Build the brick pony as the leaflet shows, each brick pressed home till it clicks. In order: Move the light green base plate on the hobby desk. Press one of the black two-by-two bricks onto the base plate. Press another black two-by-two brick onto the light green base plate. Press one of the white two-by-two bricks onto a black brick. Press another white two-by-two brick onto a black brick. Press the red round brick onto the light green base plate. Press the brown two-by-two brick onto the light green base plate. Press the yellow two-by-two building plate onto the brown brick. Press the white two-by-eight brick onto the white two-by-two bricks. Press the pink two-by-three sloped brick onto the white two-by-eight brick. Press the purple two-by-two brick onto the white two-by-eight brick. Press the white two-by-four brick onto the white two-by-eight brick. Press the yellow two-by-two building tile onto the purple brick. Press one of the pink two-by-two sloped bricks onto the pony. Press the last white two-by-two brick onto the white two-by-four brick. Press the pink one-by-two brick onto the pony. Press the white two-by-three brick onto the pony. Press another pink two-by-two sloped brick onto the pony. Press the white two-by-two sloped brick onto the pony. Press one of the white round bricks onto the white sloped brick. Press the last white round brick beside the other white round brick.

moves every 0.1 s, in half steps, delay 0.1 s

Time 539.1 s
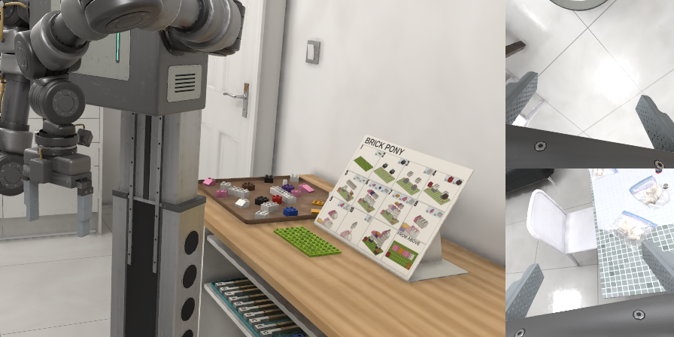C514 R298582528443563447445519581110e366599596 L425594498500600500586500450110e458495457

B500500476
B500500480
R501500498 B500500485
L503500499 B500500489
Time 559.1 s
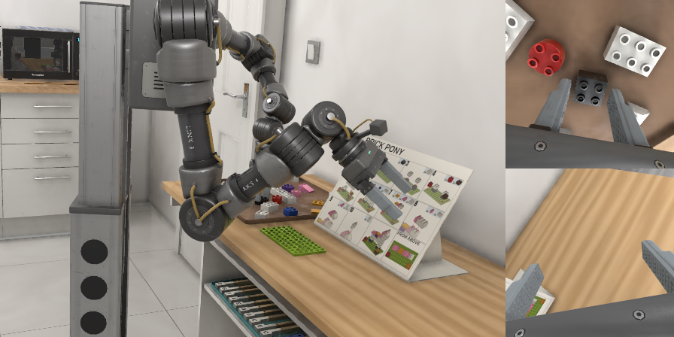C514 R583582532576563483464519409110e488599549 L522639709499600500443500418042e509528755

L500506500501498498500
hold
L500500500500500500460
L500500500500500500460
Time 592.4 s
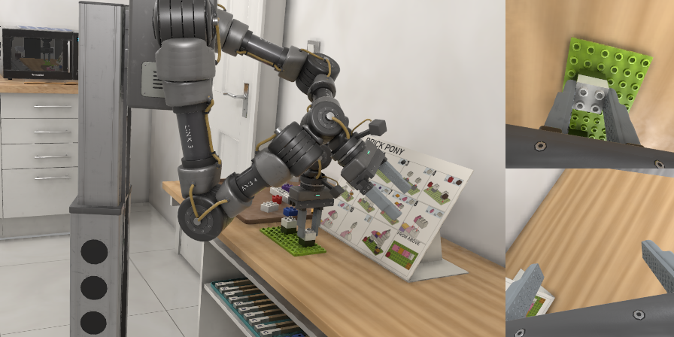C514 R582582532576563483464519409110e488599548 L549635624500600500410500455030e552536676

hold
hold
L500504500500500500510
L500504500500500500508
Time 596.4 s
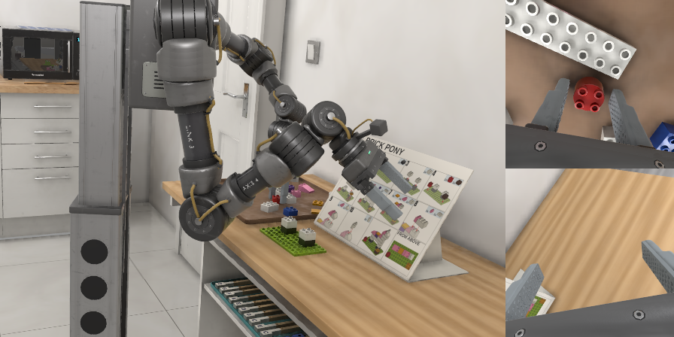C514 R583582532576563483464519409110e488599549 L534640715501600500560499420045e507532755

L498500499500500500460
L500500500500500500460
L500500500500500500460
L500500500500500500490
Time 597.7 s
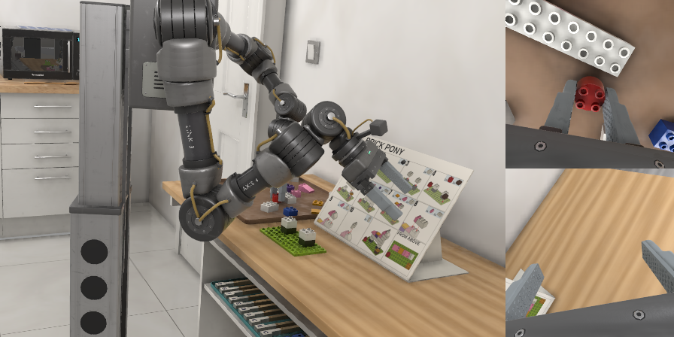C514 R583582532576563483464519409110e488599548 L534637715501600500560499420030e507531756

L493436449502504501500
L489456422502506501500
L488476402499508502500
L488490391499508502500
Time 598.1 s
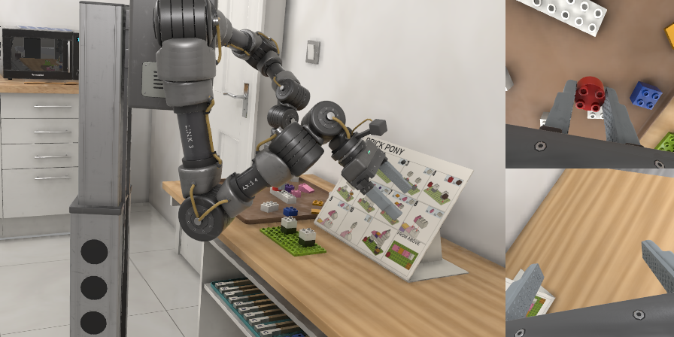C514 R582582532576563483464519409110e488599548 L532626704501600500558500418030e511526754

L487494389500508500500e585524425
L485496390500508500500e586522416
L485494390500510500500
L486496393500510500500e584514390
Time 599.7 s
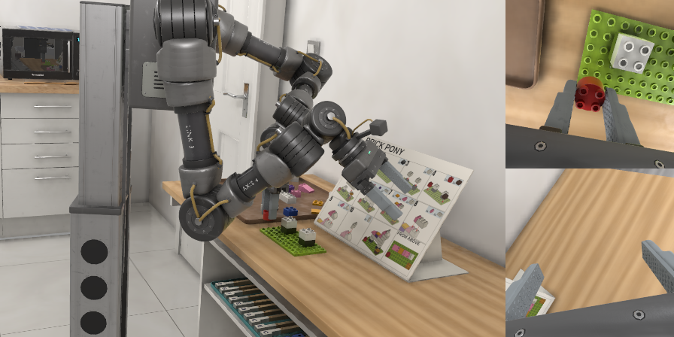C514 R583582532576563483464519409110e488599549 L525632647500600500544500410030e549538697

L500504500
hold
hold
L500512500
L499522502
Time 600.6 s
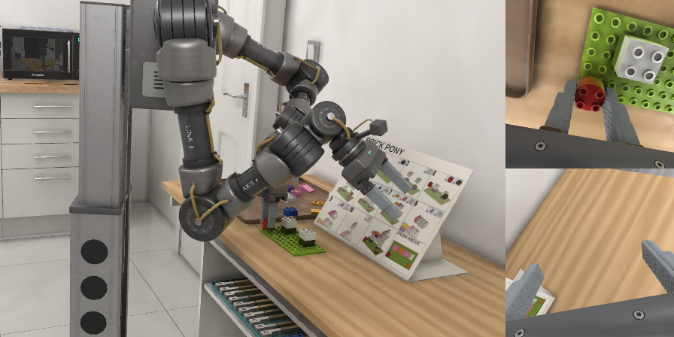C514 R583582532576563483464519409110e488599549 L524638647500600500544500410030e547542698

L500512500
L500514500
L500518500
L500518500
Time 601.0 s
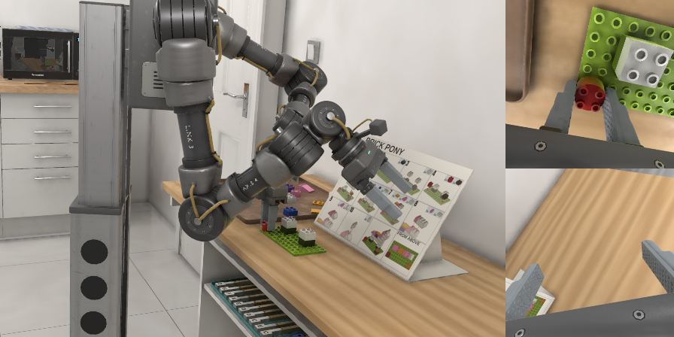C514 R582582532576563483464519409110e488599548 L524640647500600500544500410030e546544698

hold
L500516500
L500510500
L500504500
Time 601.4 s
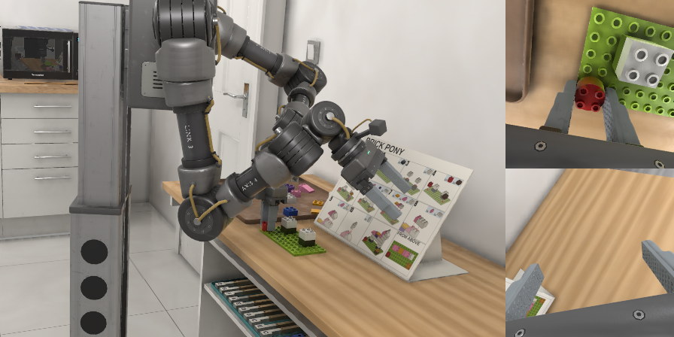C514 R582582532576563483464519409110e488599548 L524640647500600500544500410030e546544698

L500502500
hold
hold
L500502500500500500510
L500502500500500500508
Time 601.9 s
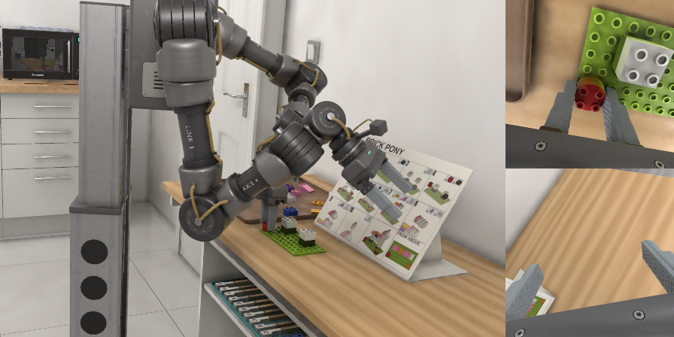C514 R583582532576563483464519409110e488599549 L524640647500600500544500410030e546544698

hold
hold
L500496500
L500482500
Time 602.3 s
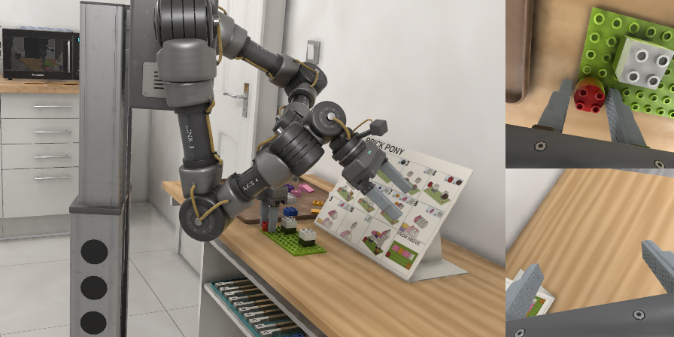C514 R583582532576563483464519409110e488599549 L524640647500600500544500410038e546544698

L499462502
L500438506e520452499
L497424518500498500503e521438511
L492442551500496500500e504450549
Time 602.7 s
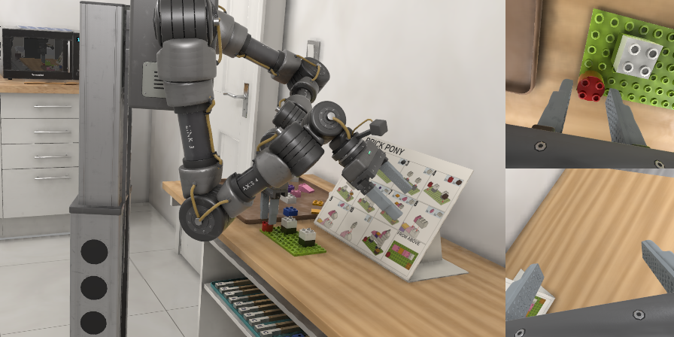C514 R583582532576563483464519409110e488599549 L524633648500600500544500410038e548539698

L487470585500494500504e478472590
L483492605499492502500e457484616
L482500612499492502500
L482502612500492500500
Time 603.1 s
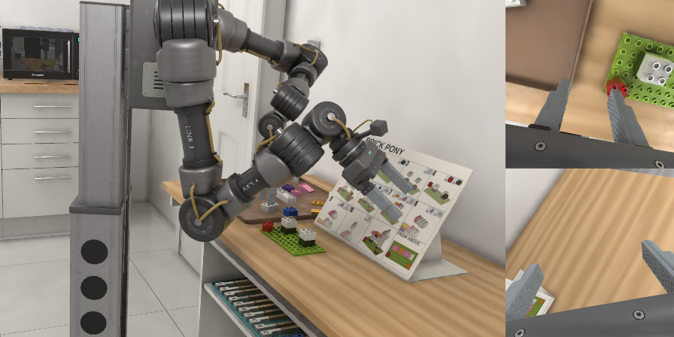C514 R583582532576563483464519409110e488599549 L522625662500600500548500412042e545531714

L484504608502494501500
L483506605502494501500
L484508608500492500503
L484508608500492500500e393474599
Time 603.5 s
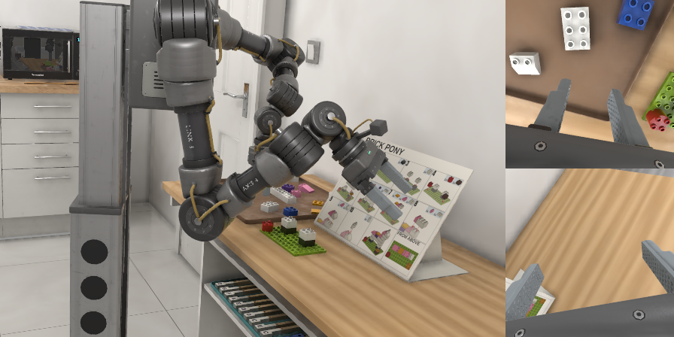C514 R583582532576563483464519409110e488599548 L519626685500600500552500415042e529529739

L484510608500492500500e392472585
L484512608500494500500e391472572
L483512605500494500500
L484512608500492500500
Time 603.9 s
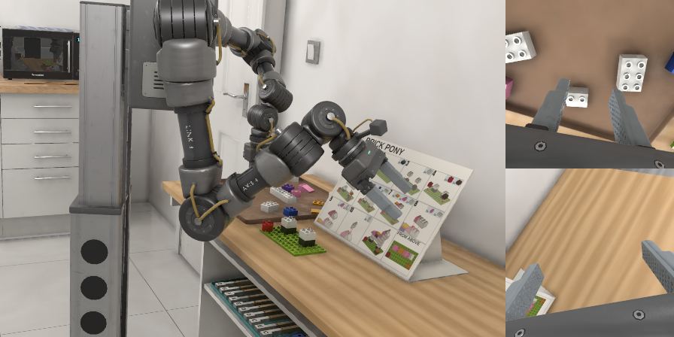C514 R583582532576563483464519409110e488599549 L516628707500600500557500418045e506524758

L483512605500492500500
L482512607500494500500
L485512604500494500500
L488510592501494498500
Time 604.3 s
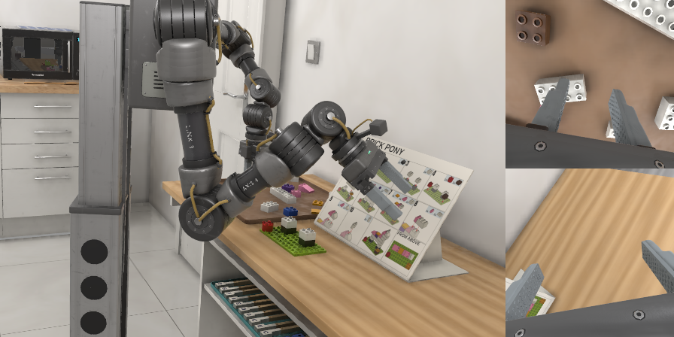C514 R583582532576563483464519409110e488599549 L513630729500600499561500421045e486519767

L490508578501494498500
L491506555502496501500
L495504534
L498502516
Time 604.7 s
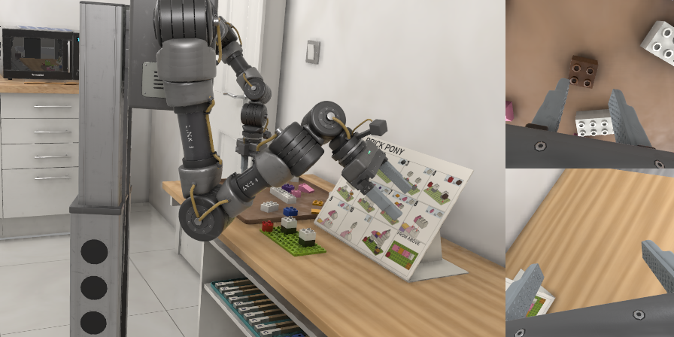C514 R583582532576563483464519409110e488599549 L511632746500600500564500423045e476516769

L500500506
L500500500500498500500
hold
hold
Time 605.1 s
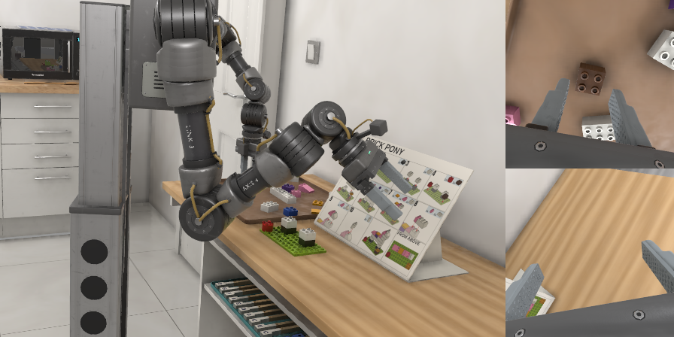C514 R583582532576563483464519409110e488599549 L511632748500600500564500423045e476516769

L502518501
L504536502
L502540501
L502534501
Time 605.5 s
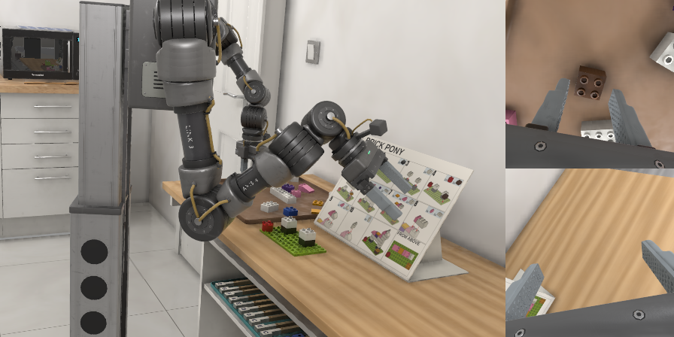C514 R583582532576563483464519409110e488599549 L511636748500600500564500424045e478518769

L500518500
hold
L498500499
L498500499501500498460
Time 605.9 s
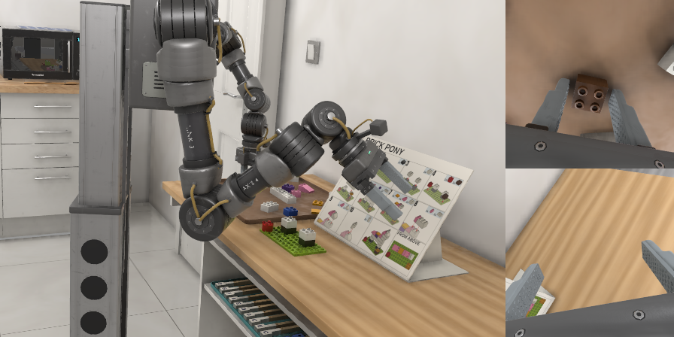C514 R583582532576563483464519409110e488599549 L511640748500600500564500424045e480520768

L500500500500500500460
L500500500500500500460
L502498501500500500463
L500498500
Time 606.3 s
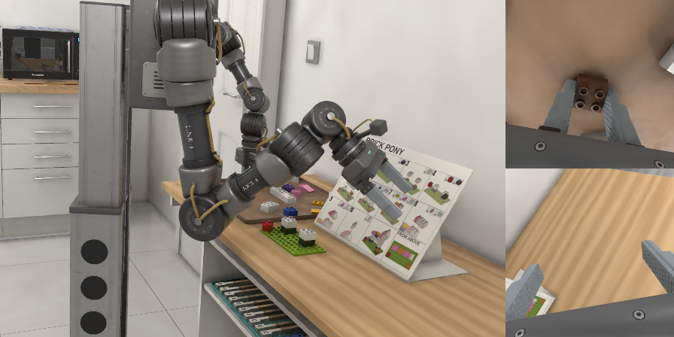C514 R583582532576563483464519409110e488599549 L511641748500600500564500424031e480520768

hold
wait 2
L500476500
L502450494
L506436474
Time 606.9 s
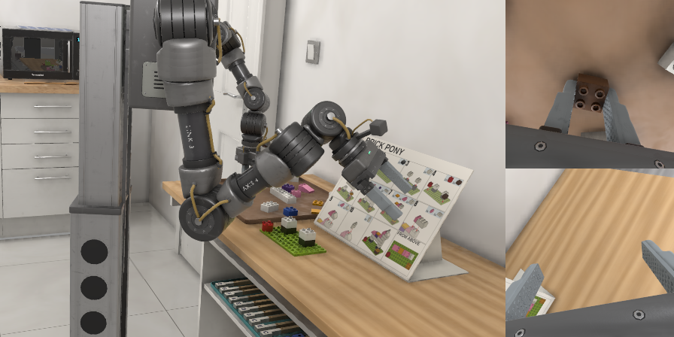C514 R583582532576563483464519409110e488599549 L511639748500600500564500424030e479519768

L511438446500502500500
L520460420500504500500
L525484402500506500500
L527496392499506502500
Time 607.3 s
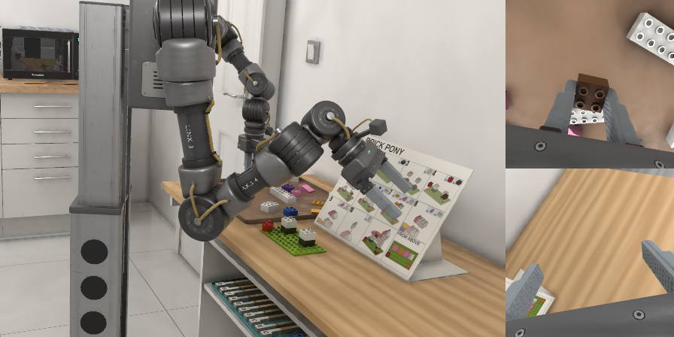C514 R582582532576562483464519409110e488599549 L513627739501600500564500423030e478516769

L528498390500506500500
L526498390500506500500e605528459
L526498390500506500500e611526450
L527496392500506500500e611526440
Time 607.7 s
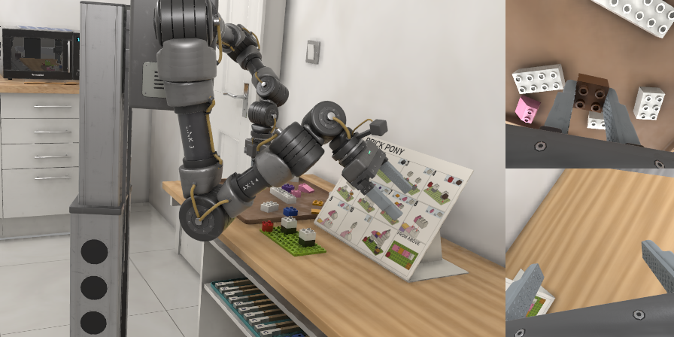C514 R583582532576563483464519409110e488599548 L518627716500600500560500420030e497522763

L525496391499506502500e611526431
L525496391e607528418
L526498390500504500500e607524408
L525498391500506500500
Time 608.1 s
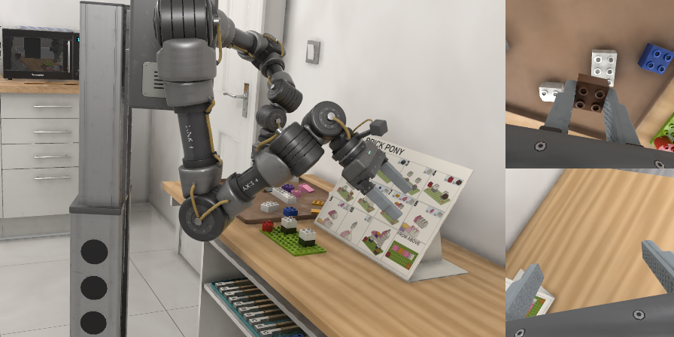C514 R583582532576563483464519409110e488599549 L523626694500600500557500418030e520528748

L528496390500506500500
L528496390500506500500
L525496391500506500500
L525498391498506499500
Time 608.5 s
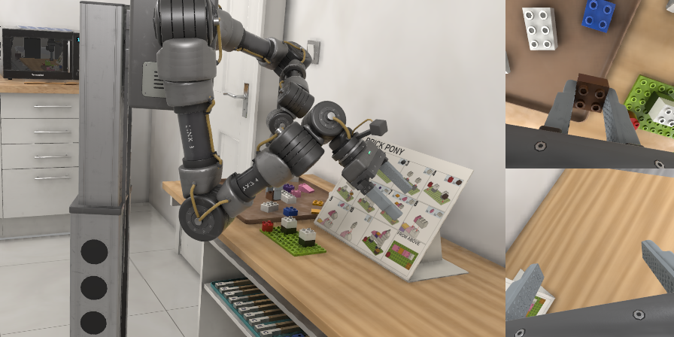C514 R583582532576563483464519409110e488599548 L529625671500600500554500416030e538532726

L525498391498506499500e557490381
L525498391e553478375
L526496394501506498500e540484380
L525498391500506500500e526496390
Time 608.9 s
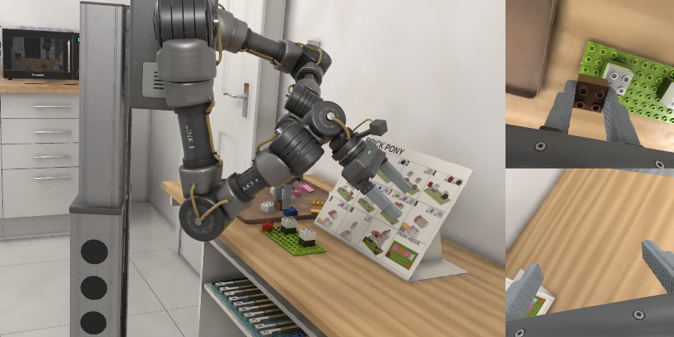C514 R583582532576563483464519409110e488599549 L534625649500600500550500414030e550531702

L524498393500506500500
L525498391
L525500396500504500500
L523504408498504499500
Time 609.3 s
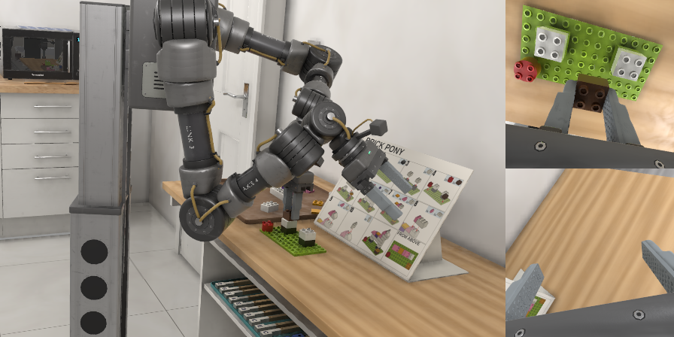C514 R583582532576563483464519409110e488599549 L539625627500600500547500412030e554530679

L516508429498504499500
L510516461
L503522486
L500526500
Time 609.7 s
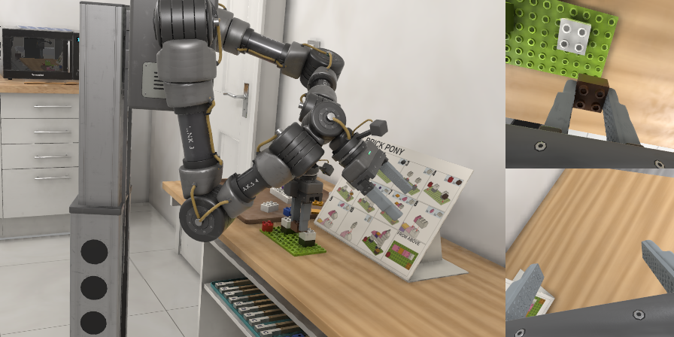C514 R583582531576563483464519409110e488599549 L542627612500600500545500411030e553532666

L499524502
L500522500
L500520500
L500512500
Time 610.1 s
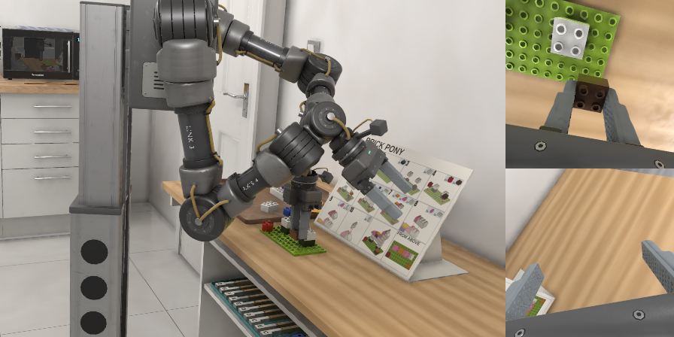C514 R583582532576563483464519409110e488599549 L542632611500600500545500411030e551536665

hold
hold
hold
L498512499500502500500
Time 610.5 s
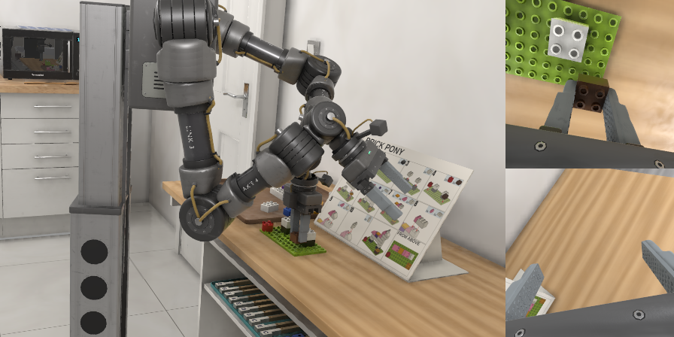C514 R583582532576563483464519409110e488599549 L542633611500600499545500411030e551537665

L498522499
L498528499
L500522500
L500516500
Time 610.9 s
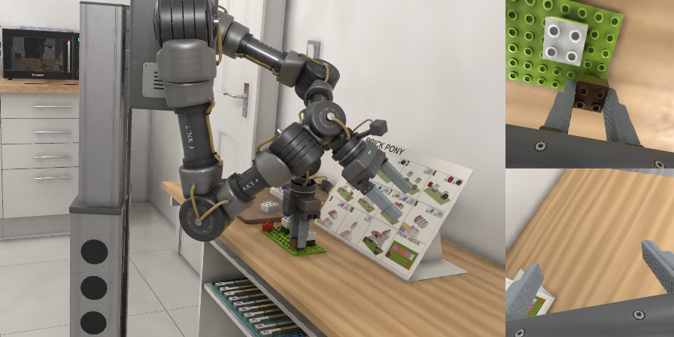C514 R583582532576563483464519409110e488599549 L542637611500600500544500410030e550539664

L500510500
L500512500
L500514500
L500518500
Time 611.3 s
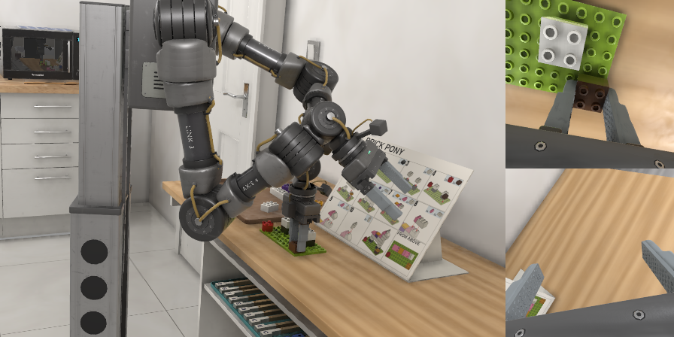C514 R583582532576563483464519409110e488599549 L542640611500600500544500410030e549541664

L500516500
L500518500500500500500
L500516500
L500510500
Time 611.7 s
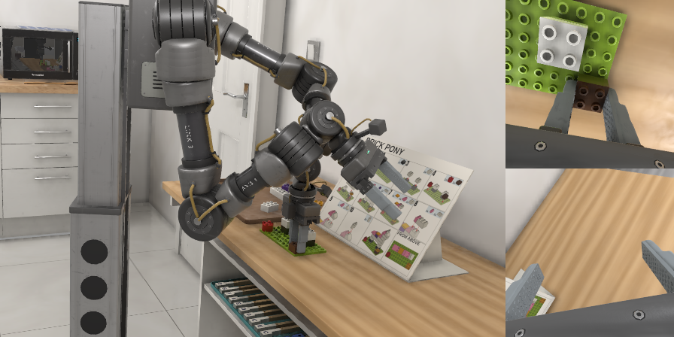C514 R582582532576562483464519409110e488599549 L542640611500600500544500410030e549541664

L499504502
L499502502
hold
hold
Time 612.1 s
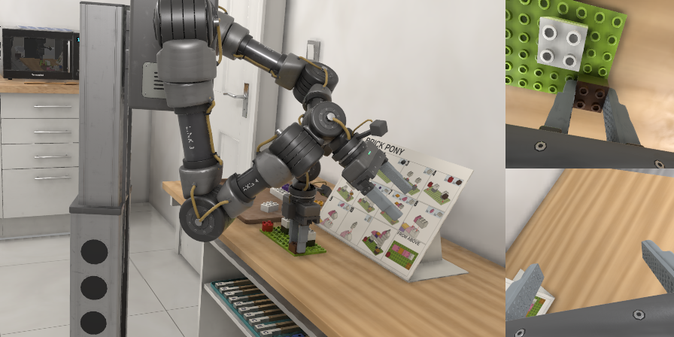C514 R583582532576563483464519409110e488599549 L542640611500600500544500410030e549541664

L500502500500500500510
L500502500500500500508
hold
hold
hold
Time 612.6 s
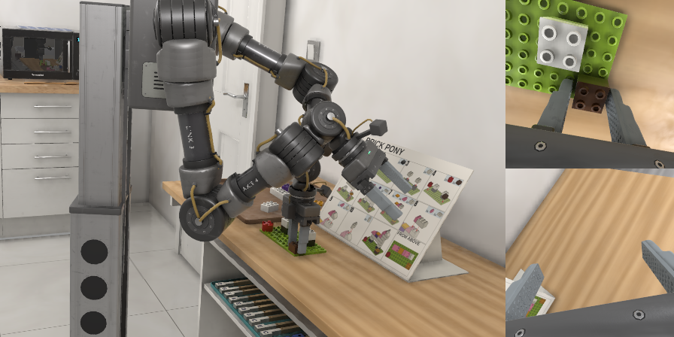C514 R583582532576563483464519409110e488599549 L542640611500600500544500410038e549542664

hold
L500488500
L500470500e509474499
L501446507
L499424517500504500500
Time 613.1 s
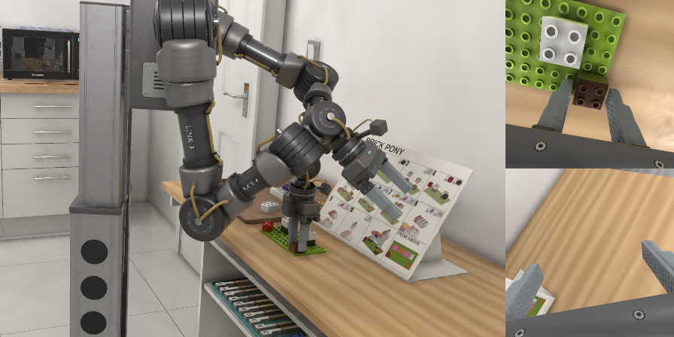C514 R583582532576563483464519409110e488599549 L542638611500600500544500410038e550539664

L499428545500508500500
L499460582500514500500
L500488610502518501503
L501500619501522503500
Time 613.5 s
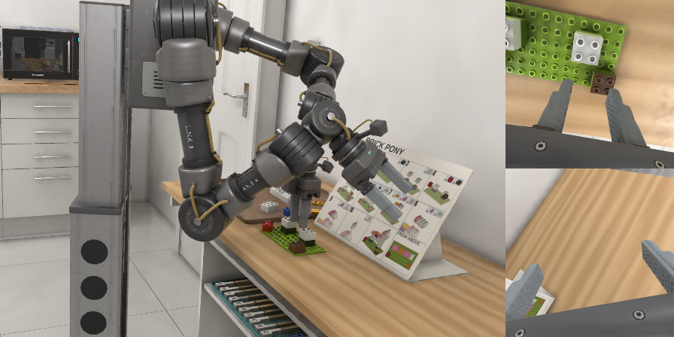C514 R583582531576563483464519409110e488599548 L542625620501600500539499408038e554530674

L503502618500522500500e491482611
L506502617500522500500
L507502615500520500500
L511504615500520500500
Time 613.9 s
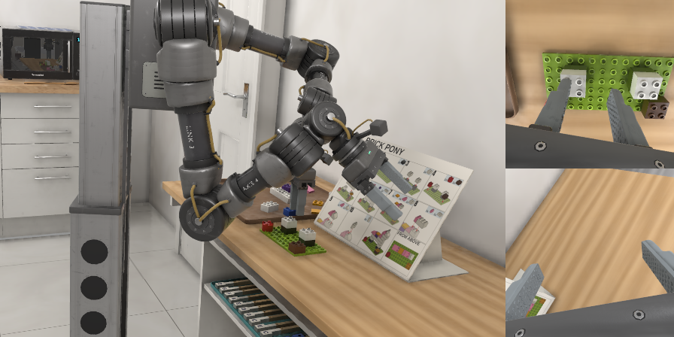C514 R583582532576563483464519409110e488599549 L543625644500600500525500403041e552527697

L516506615500522500503
L522508615502522501500
L527508613502522501500e457476588
L532510612500522500500e454478581
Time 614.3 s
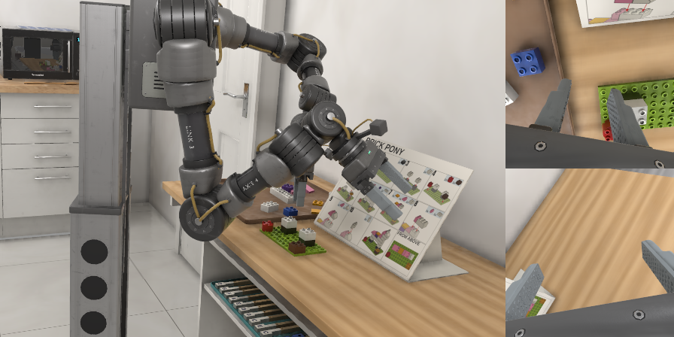C514 R583582532576563483464519409110e488599549 L546626668500600500510500400045e545524719

L535510609500520500500e455478572
L537512610500520500500
L542512608500522500500
L547514608500522500500e460502544
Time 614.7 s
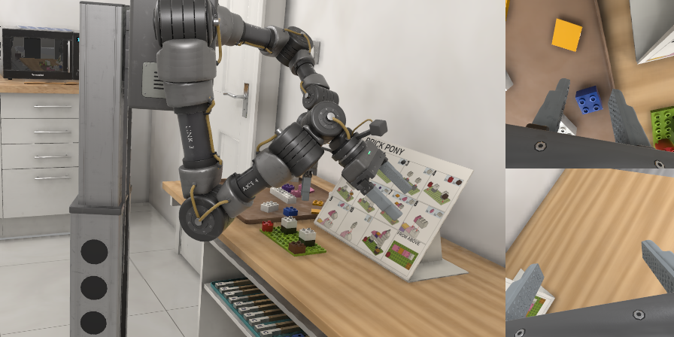C514 R583582532576563483464519409110e488599549 L554628691500600500495500400044e536520734

L545514601500520500500e467510534
L543514595500518500500
L535510577500516500500
L527508556501512498500
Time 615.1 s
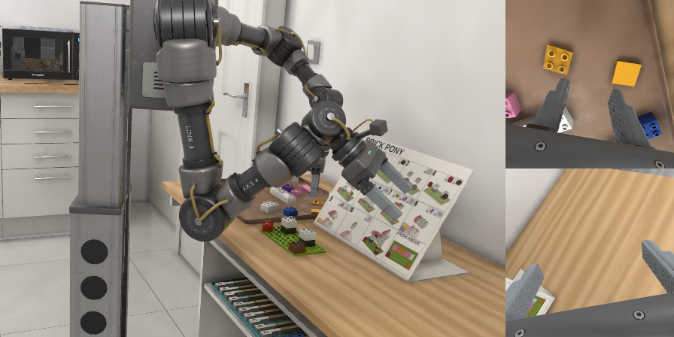C514 R583582532576563483464519409110e488599549 L563631712500600499481499402044e529520742

L517504533503508499500
L507502514
hold
hold
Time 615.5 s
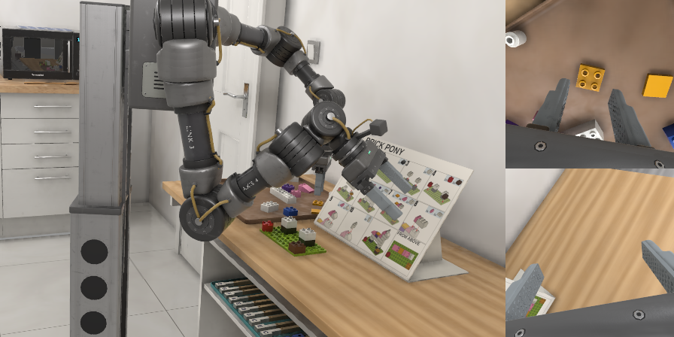C514 R583582532576563483464519409110e488599549 L567632720500600500475500403044e529521742

L498500499
L498504499
L500522500
L501540498498498499500
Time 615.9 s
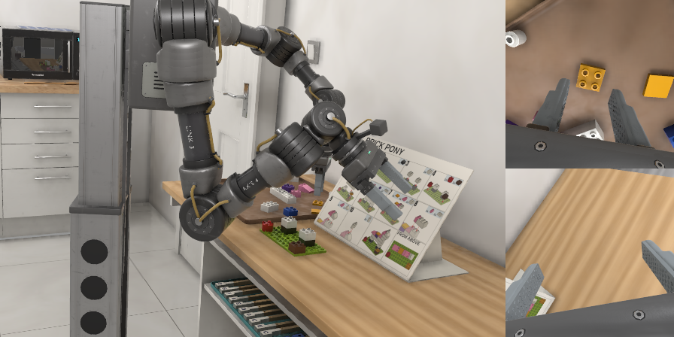C514 R583582532576563483464519409110e488599549 L567633720500600500475500403044e529521742

L501544498
L501538498
L500522500
L500508500
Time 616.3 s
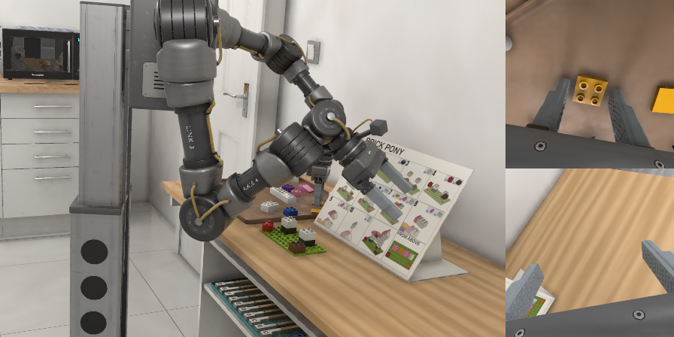C514 R583582532576563483464519409110e488599549 L567641720500600500475500403044e529526740

hold
L500498500500500500460
L500498500500500500460
L500500500500500500460
L500500500500500500469
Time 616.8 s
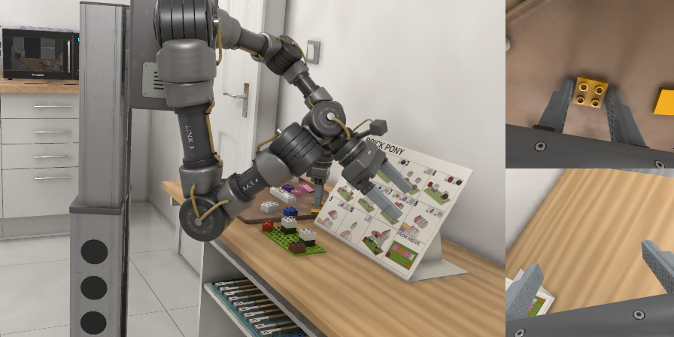C514 R583582532576563483464519409110e488599549 L567642720500600500475500403031e529527739

hold
hold
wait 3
L500474500
L498448495
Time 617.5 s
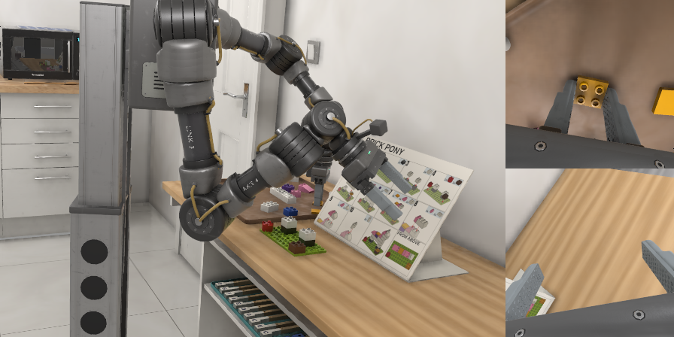C514 R583582532576563483464519409110e488599549 L567641720500600500475500403031e529527739

L487432473500496500500
L474436446500490500500
L462456419500484500500e508478497
L456480402499480502500e521492480
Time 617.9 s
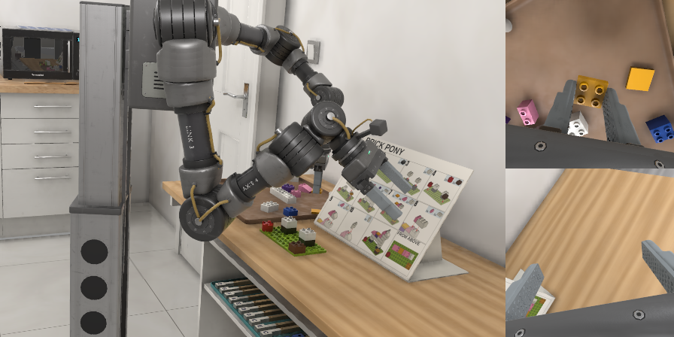C514 R583582532576563483464519409110e488599549 L564629713501600500480500402031e528520743

L453492394499480502500e527508470
L454494395500480500500
L456494396500480500500
L460494393499478502500
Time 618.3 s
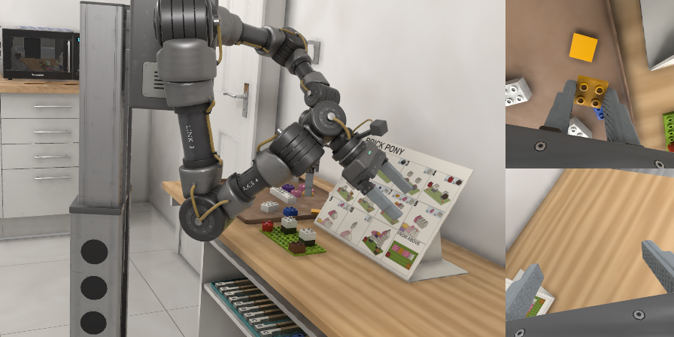C514 R583582532576563483464519409110e488599549 L554627691501600500494500400031e533520738

L461494389499478502500
L468496389500480500500e550518419
L471496386500480500500
L477496387500478500500
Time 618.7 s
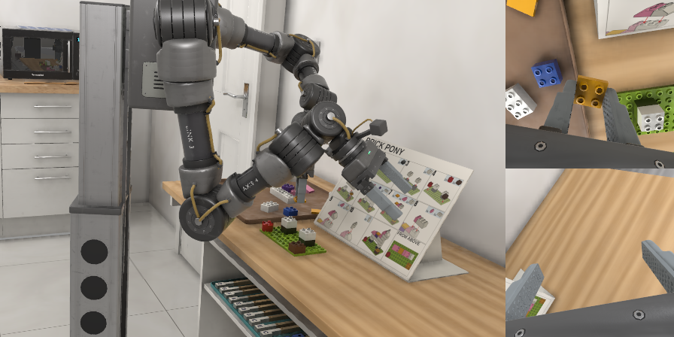C514 R583582532576563483464519409110e488599549 L546626669500600500509500400031e542525724

L481496388500478500500
L487498384500478500500
L492500387500480500500
L496500384500480500500
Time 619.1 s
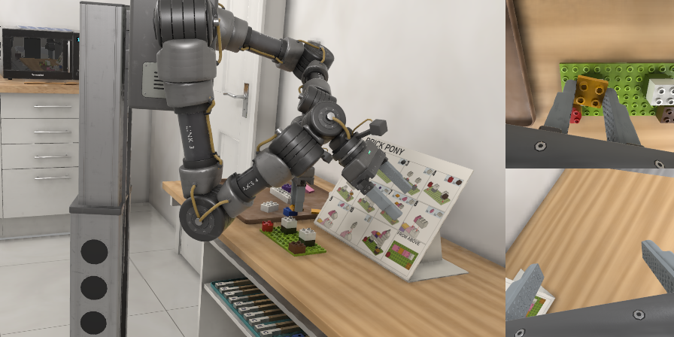C514 R583582532576563483464519409110e488599549 L543625645500600500524500403031e550529702

L498498383500478500500e517504384
L499498385500478500500e514486381
L501500397500482500500e507484393
L500502411498484499500e499496413
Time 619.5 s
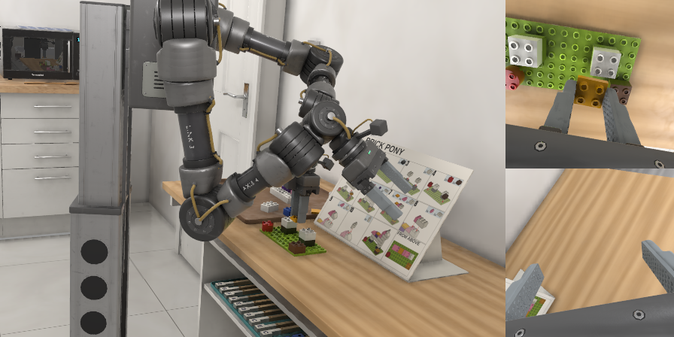C514 R583582532576563483464519409110e488599549 L542625622500600500539500408031e554530678

L499510444498490499500e494510446
L500520474500496500500
L500522494
L500518500
